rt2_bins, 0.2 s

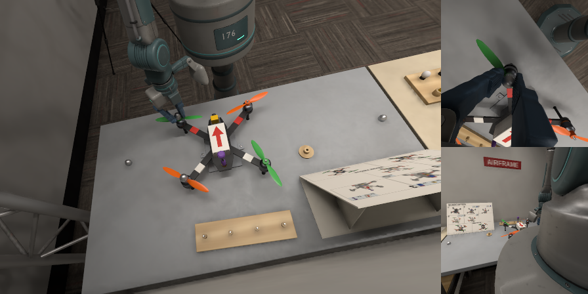R 368 -326 113, 0 0 -100, -21 98 0, 22. Base. Camera 846 -328 684, -45 10 -89, 45 89 -12

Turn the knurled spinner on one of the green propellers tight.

0 132 128 128 128 127 40 255 128 128 128
